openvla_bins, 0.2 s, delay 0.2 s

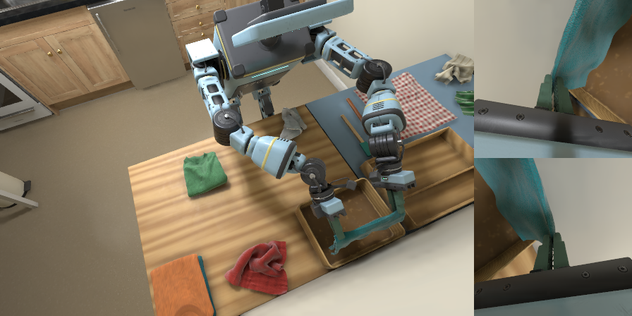R 307 229 673, 40 91 8, 6 6 -100, 4. L 507 160 702, 26 96 7, -28 1 96, 6. Base. Camera 1704, -5 -47 -88

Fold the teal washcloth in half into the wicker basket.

131 137 136 125 130 128 0 130 137 135 125 130 126 17 128 128 128
